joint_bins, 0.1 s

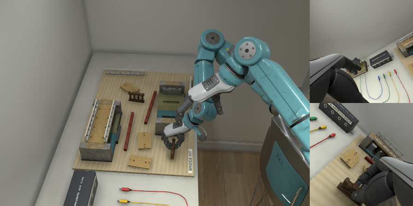R joints -47 126 47 134 55 -75 110, 469 -264 920, 0 0 -100, 92 -40 0, 8, tips 15 34 124, 22 57 126, 4 58 126. L joints 150 -4 -87 60 -80 98 -115, 469 -63 1291, 0 0 -100, -100 0 0, 96, tips 15 12 123, 21 -106 124, 4 -106 125. Torso joints 239. Base. Camera 742 492 1909, -19 -70 -69, -97 26 0

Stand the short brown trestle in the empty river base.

143 117 128 129 139 132 100 0 128 128 128 128 128 128 128 128 128 128 128 128 128 128 128 128 255 128 128 128 128 128 128 128 128 128 128 128 128 128
